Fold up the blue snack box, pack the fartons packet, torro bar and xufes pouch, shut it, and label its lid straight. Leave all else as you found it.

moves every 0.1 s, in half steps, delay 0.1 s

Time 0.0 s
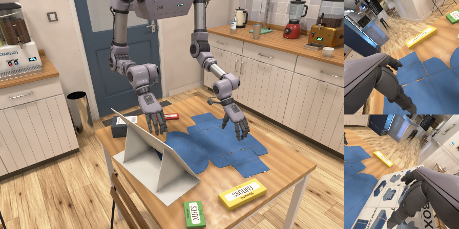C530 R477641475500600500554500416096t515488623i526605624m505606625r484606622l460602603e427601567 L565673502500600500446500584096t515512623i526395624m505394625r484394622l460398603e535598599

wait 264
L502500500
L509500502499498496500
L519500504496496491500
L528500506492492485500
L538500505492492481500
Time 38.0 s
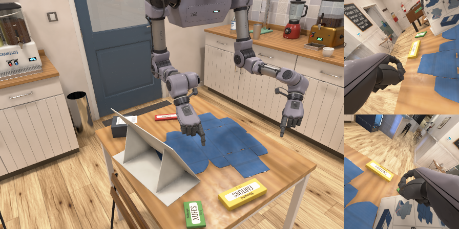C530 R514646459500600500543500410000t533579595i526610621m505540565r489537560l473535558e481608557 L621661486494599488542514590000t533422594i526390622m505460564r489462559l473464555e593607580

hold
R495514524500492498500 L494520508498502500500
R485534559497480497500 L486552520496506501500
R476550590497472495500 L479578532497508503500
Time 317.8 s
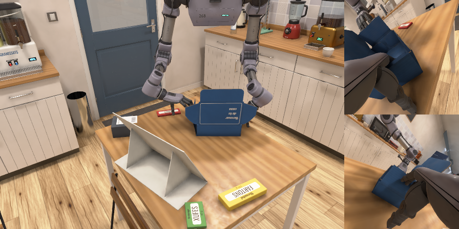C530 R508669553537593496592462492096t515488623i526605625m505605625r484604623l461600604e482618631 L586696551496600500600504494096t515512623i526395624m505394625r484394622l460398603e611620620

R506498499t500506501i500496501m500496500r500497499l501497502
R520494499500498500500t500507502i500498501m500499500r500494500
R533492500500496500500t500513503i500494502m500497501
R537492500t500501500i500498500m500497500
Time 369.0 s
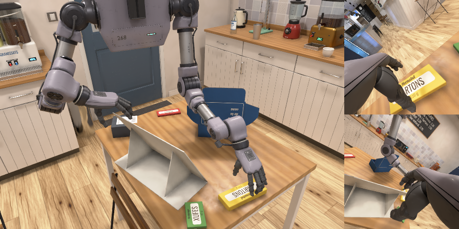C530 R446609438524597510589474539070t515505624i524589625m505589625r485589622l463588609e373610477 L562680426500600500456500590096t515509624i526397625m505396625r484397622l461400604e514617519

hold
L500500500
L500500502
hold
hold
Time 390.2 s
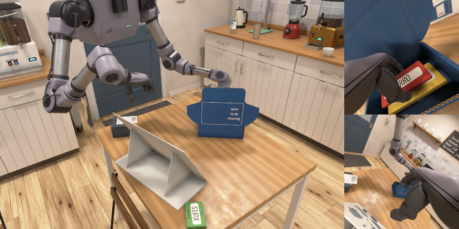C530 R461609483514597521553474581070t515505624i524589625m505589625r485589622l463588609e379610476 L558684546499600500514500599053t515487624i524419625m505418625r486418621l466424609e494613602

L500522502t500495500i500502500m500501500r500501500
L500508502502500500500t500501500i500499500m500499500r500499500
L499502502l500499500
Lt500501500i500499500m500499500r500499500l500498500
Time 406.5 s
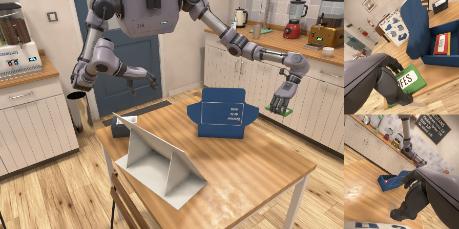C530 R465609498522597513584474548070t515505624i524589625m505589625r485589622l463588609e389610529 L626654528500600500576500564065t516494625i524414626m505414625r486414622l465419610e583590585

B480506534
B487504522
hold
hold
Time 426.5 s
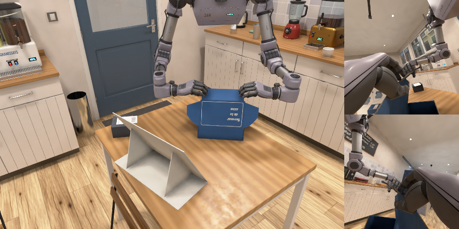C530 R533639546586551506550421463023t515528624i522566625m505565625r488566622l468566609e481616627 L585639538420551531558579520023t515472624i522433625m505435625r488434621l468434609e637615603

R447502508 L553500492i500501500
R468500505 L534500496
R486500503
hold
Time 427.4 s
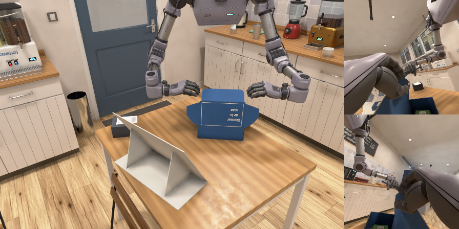C530 R525639547586551505549421463023t515528624i522566625m505566625r488566622l468566609e472612628 L594639537420551531558579521022t515472624i522434625m505435625r488434621l468434609e644613601

R471496464520532508500t500490500i501510500m500510500r499510500l498510500 L517496457518468488500t500510500i501490500m500489500r499489500l498490500
R473496465520532508500t500489500i501511500m500511500r499510500l498510500 L515496459518468488500t500511500i501490500m500490500r499489500l498490500
R473496463520532508500 L515494458517468486500t500507500
R475496465520532508500 L515494458515468486500
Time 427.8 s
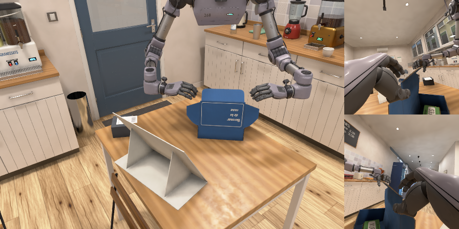C530 R519639540583556495543431442045t515517624i523577625m505577625r487577622l466578609e467610631 L597639528419555520558569543045t515483624i523423625m505423625r486422621l465422609e648612604

R475498465520532508500i500501500 L513500460515468486500r500499500
R478502468520532508500r500501500 L512504464518468488500
R479508470522530507500 L511510467520472487500
R481514474524524505500 L511514469522476489500
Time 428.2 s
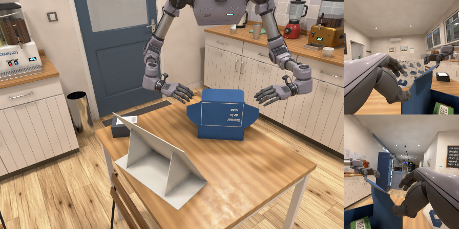C530 R514639532578561486532443424050t515514624i523579625m505580625r486579622l465579609e465609635 L600639519421561509552558563049t515486624i523421625m505421625r486420621l465420609e650612607

R482520475529514499500 L509520469529486491500
R484526475534506496500 L508526471533494492500
R486532475538502495500 L506534472537498493500
R487538480538500495500 L507540478537500493500
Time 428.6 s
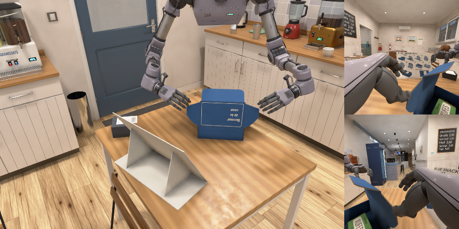C530 R510644527577563493524461411051t515514624i523579625m505580625r486580622l465579609e468610632 L602643513424563516549539578049t515486624i523421625m505421625r486420621l465420609e647612604

R488544484538500495500 L506544482537500493500
R488546484538500495500 L506544480537500493500
R490544484536500496500 L506544480535500494500
R490542486534500496500 L506542482533502492500
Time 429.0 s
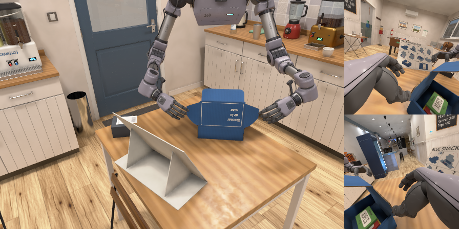C530 R508653525580559510523486404051t515514624i523579625m505580625r486580622l465579609e472612623 L603652510427559533550514585049t515486624i523421625m505421625r486420621l465420609e642611593

R494526491522500499500 L504526489521502495500
R497510497
L500502502501500498500
hold
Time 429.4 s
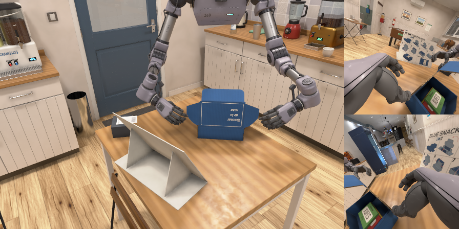C530 R507657523581556518523499403051t515514624i523579625m505580625r486580622l465579609e474613616 L604657508428556542551502586049t515486624i523421625m505421625r486420621l465420609e639607584

hold
R513496493490500500500 L487496497488500503500
R527492492480500503500 L475492500480500503500
R536492506478500503500 L471494515478500503500
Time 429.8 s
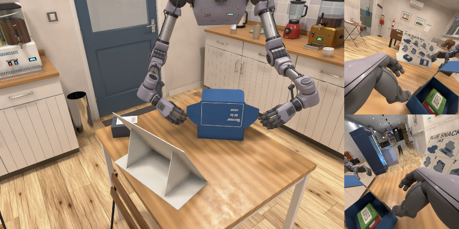C530 R508656522580558516523494403051t515514624i523579625m505580625r486580622l465579609e475613616 L602656508428558539551507586049t515486624i523421625m505421625r486420621l465420609e639608585

R536496522480500503500 L472496531482500502500
R533500537484500502500 L480500546484500504500
R532502542484502502500t502504500 L481500550484500504500
R538502540486502501500t503508500 L475502549487498505500t504492500
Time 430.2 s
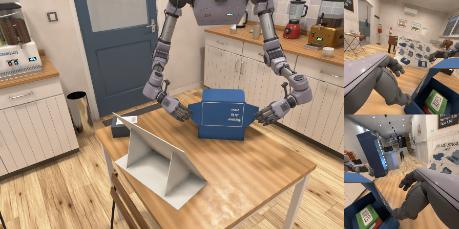C530 R514656527578561508524482405057t512507624i523579625m505580625r486580622l465579609e478615623 L598655514428562532552518583056t512492624i523421625m505421625r486420621l465420609e638612594

R544502537490502500500t504511500 L468502547489498505500t504491500
R545502526492502500500t503511500 L464502539491498504500t504489500
R548502520491502498500t502510500 L459502534493498504500t503490500
R548502520492500500500 L461504534495498503500t502491500
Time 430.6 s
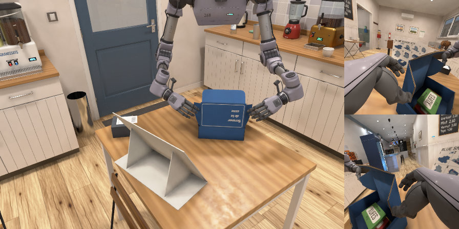C530 R522656533578563503524475406052t516512624i523579625m505580625r486580622l465579609e483616633 L592656523427563527551525582052t516488624i523421625m505421625r486420621l465420609e637616606

R551502525494500499500t501510499 L458504539495500503500t501493500r500501500l500501500
R554506530t501503500i501506502r500497500l500498500 L457508545t500496500i501492502m500501500r500505500l501504500
R553510535496498499500t501503500i501513504m500499500r501494500l501495500 L458510549497502503500t500496499i501486504r501506500l501505500
R546518537484498500500t501500500 L464518549485502506500t500497500i502479507
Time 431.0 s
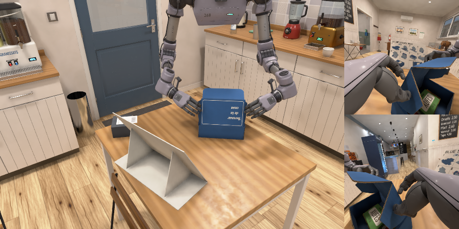C530 R529656538577564500523472407035t514516624i521553617m505580625r486578622l465579609e489617639 L588656529427564524551528581036t514485624i521447617m505421625r487423621l466423609e635618615

R538526538472500503500t501501500i502526509 L472526548471500507500t501498500
R532534540464500504500t501501500m500501500r500499500 L478534548465500508500t502495500i502474512m500504500r500504500l501504500
R533546546464500504500t501500500i502529511 L480546556465500508500t502497500i502471512m500500501r500501500l500500501
R532554550462502505500t502503500i502523507m500499500r499506500l499505500 L481554558463498509500t502498500i502476507m500499500r499494500l499494500
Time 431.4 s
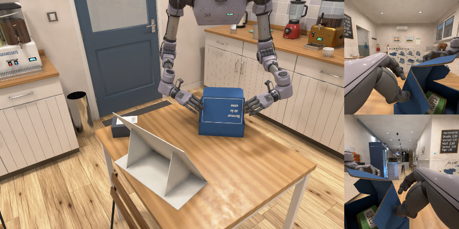C530 R532659543576564488526454415044t513514624i522567623m505579625r487574622l466575609e489616646 L586659535424564512551546573040t513484624i522434623m505424625r487428621l466427609e637618623

R511532528462502505500t502500500i501507501m500500501 L497532530463498507500t502501500r499493500l499494500
R500516510476500504500 L502518510474498504500t502503500i500496500m500498500r499494500l499495499
hold
R500502502498500500500 Lt501503500
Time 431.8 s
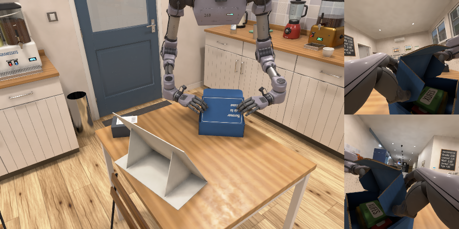C530 R535665549574562474527438426050t515515624i524580625m505580626r486580622l465579609e491616650 L585665541422562497547563562049t515485624i524420625m505421625r486421621l465421609e637618628

Rt501499500i500499500 Lt501502501
Li500501500
Ri500498500
R500502502502500500500 L500502502502500500500i500502500
R504506509506502499500t501500501 L502506508506502499500t500499500
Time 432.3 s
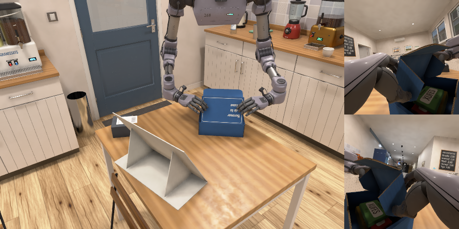C530 R535665549574562474527438427051t515514624i524580625m505580626r486580622l465580609e491616650 L585665541422562497547563562052t515487625i524419625m505421625r486421621l465420609e637618628

R506508517512502497500 L504510516512502497500
R507512521516500496500 L505512519516502498500i500503500
R507514521516500498500i500498500 L505514519516500498500t501499500
R505516519516500498500i500498500 L504514516516500496500t501498500i500503500
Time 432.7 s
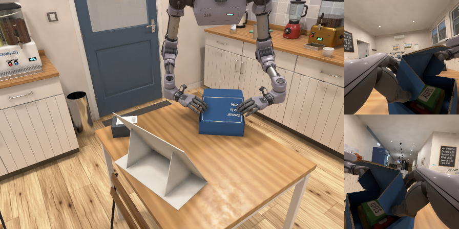C530 R535667551574563477525442422051t515514625i523580626m505580626r486580622l465580609e492615652 L586667544422563502549558566052t515487625i524419625m505421625r486421621l465420609e637618629

R503516520514500497500t501500500 L504514518514500497500i500503500
R501510512508500498500i500497500
Lt501499499i500503500
Rt501500499 L500502502i500503500
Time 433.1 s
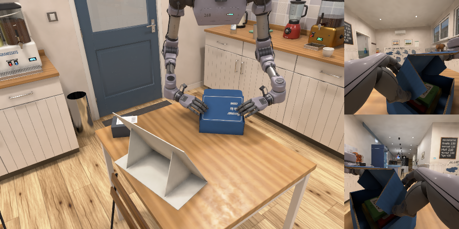C530 R536669555575563483524449418051t515514625i524580626m505580626r486580622l465580609e493615653 L587669546423564508550551570051t515486625i523420626m505421625r486421621l465420609e637618631

hold
Ri500496499 Lt501498500i500504500
hold
R500502502
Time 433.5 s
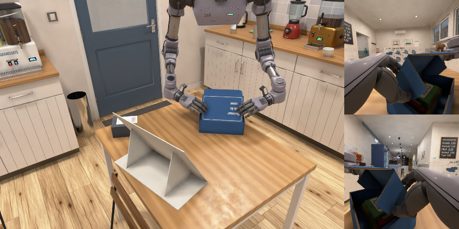C530 R536669555575564483525449417051t515513624i523580625m505580626r486580622l465580609e493615653 L587669546423564508550551570051t515486624i523420626m505421625r486421621l465420609e637618631

R495502503 L506502501502500500500i500504499
R486502503t501501500 L514502499
R482502504 L520500497
R484500504t500499500i500498500m500502499r500502500l499503500 L520500497i500504500
R490498502t499498501i500500501r500503500 L514500499i500504500
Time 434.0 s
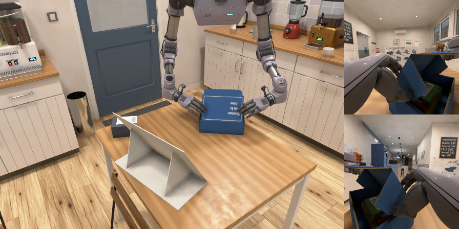C530 R534669555575564483525449417051t516514624i523579625m505580626r486580622l465580609e491614653 L589669546423564508550550571050t515486624i523421625m505421625r486421621l465420609e639617630

R496496499502500500500t499498501r500502500l500502500 Lt500500501
R500492500514500497500t499496500i500504500m500504500r500504500l499503500 Lt500501500
R501486504526500496500t500496500i500505500
R501484506532502495500l499503500
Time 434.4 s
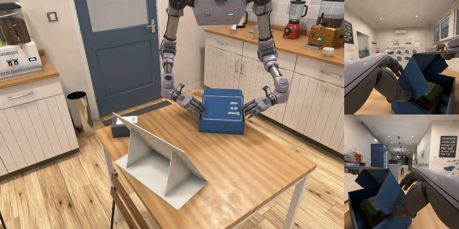C530 R532669555576564486524452416055t515511625i523580626m505582625r486582622l464583609e490614654 L591669546423564508550550571049t515485625i523422625m505421625r486421621l465420609e640617629

R502484508532502495500i500503500 Li500502500
R502486508532500495500
R502482510532500495500t500499500i500502500m500502500r500502500l500501500
R507466519534500494500t500495500i500505500m500506500r499506500l499504500
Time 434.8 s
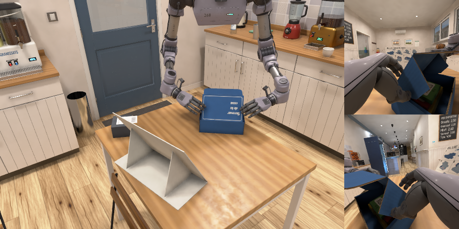C530 R533665557578562500522472407062t515508625i524585626m505585625r486585622l464586609e492614655 L591669546423564508550550571049t515486624i523421625m505421625r486421621l465420609e640617629

R511452530535500494500t500498500i500502500m500502500r500502500l500502500
R511452528534500494500t500496500i500504500m500504500r500504500
R509460520530500495500t500494500i501506500m500506500r499506500l499504499 Li500502500
R510466514528500496500t500491500i501509500m500509500r499509500l498507497
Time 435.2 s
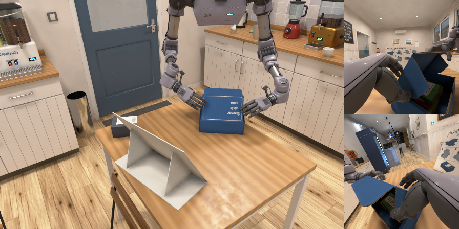C530 R534657563581558514521494402068t515505625i524588626m505589625r485589622l463589609e493613658 L591669546423564508550550571050t515486624i523421625m505421625r486421621l465420609e641617629

R511468512528500496500t500498500i500501500m500502500r500501500l499503499
R519472504530498495500t500498500i500501500m500502500r500501500l499503499
R531476493530498495500t500497500i500503500m500504500r500504500l499503499
R552492484518500496500t500494500i501507500m500506500l499504498
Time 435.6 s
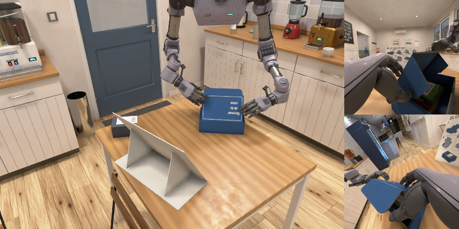C530 R537650565582551525521513403079t515499625i525593626m505594625r485594622l462594607e496614658 L591669546423564508550550571050t515486624i523421625m505421625r486421621l465420609e641617629

R563508481r500505500
R547514489502500500500
R518510496502498500500 Lt500502500i500501500m500498500r500498500l500499500
Rl499503499 L498500500t500503500i500499500m500497500r500497500l499497500
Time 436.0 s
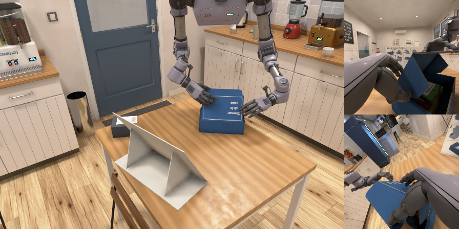C530 R548650562583547529521521405092t515493625i525600626m505600625r484600622l462596606e512616652 L591669546423564508550550571050t515486624i523421626m505421625r486421621l465420609e640617629

R500504502502500500500 L500498498502500500500t500501501i500500499m500498500r500498500l500499500
Rt500505501i500498500m500499500l500502499 L500492500512500497500t500504500i500496500m500496500r500496500l499497500
Rt500507502i500497501m500498501l500501500 L499486502524500496500t500504500i500495500m500496500r500496500
Rm500498500l500502499 L499484506532500495500
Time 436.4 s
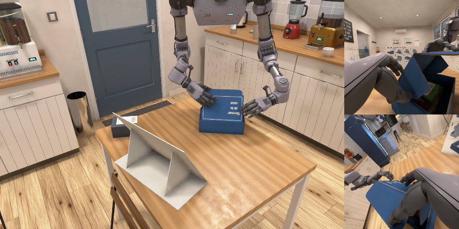C530 R548651562583547530522522405091t516494625i525600626m505600625r484600622l461599605e513616652 L591669546424564510550548572054t515488625i523420625m505418625r486418621l465418609e640617629

Ri500498501 L502484508534500494500l500498500
Ri500498500l500499500 L501484506534500494500
L500482508532502495500t500501500i500499500m500499500r500499500
L500466518534502494500t500504500i500495500m500496500r500496500l500498501
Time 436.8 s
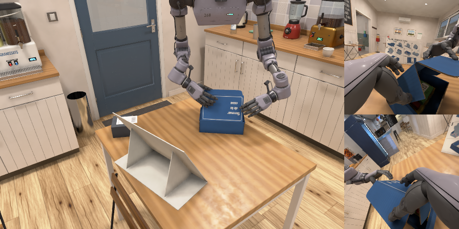C530 R548651562583547530522522405083t516499626i525597627m505598625r484600622l461599605e513616652 L591665548426563525551528581061t515491624i524415625m505415625r486415621l464415609e640617630

L501452531534500494500t500501500i500499500m500499500r500499500l500499500
Rt499500500i500501500 L501454531532500495500t500504500i500496500m500496500r500496500l500500501
Rt499499499m500501500 L497460523530500495500t500506500i501495500m500494500r499494500l499494498
Rt499498499i500502499 L495466515528500496500t500510500i501491500m500490500r499491500l498491497
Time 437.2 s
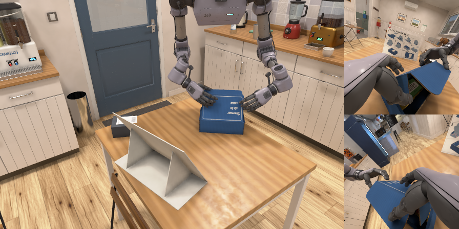C530 R548651562583547530522522405083t516499626i525596626m505598625r484600622l461596606e513616652 L591657553429558539552506585066t515494624i524413625m505413625r486412622l464413609e641617633

L493468516528500496500t500501500i500499500m500499500r500499500l500498499
L484472510530502495500t500501500i500499500m500499500r500499500l500499500
Rt499498500m500501500 L468476503530502497500t500502500i500497500m500498500r500497500l500498499
Ri500501500 L447492502t500508500i501492500m500492500r499492500l499494498
